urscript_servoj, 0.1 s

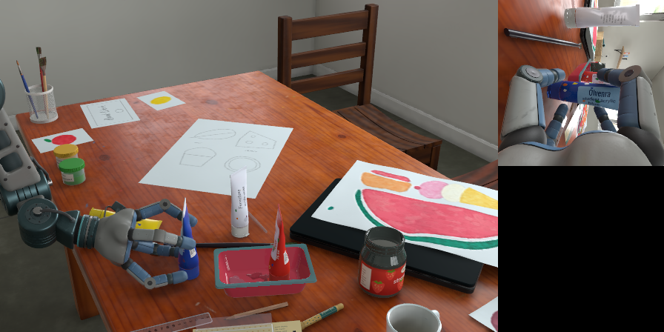R joints -10 94 60 116 60 -54 108, 82 -500 60, -42 -87 -24, -71 15 69, 82, tips 0 -50 157, 51 0 157, 0 51 157, -50 0 157. Torso joints 510. Camera -757 -203 686, 79 -41 -46, -47 -88 -1
servoj([-0.1787, 1.6377, 1.0497, 2.0299, 1.0511, -0.9353, 1.8853])
rq_move(125)
set_thumb([0.000, -0.050, 0.157])
set_index([0.051, 0.000, 0.157])
set_middle([0.000, 0.051, 0.157])
set_ring([-0.050, 0.000, 0.157])
set_torso([0.510])

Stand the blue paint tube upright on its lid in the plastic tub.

servoj([-0.0217, 1.5180, 0.8448, 2.2297, 0.8371, -0.8961, 1.7017])
set_index([0.050, 0.000, 0.157])
set_ring([-0.051, 0.000, 0.157])
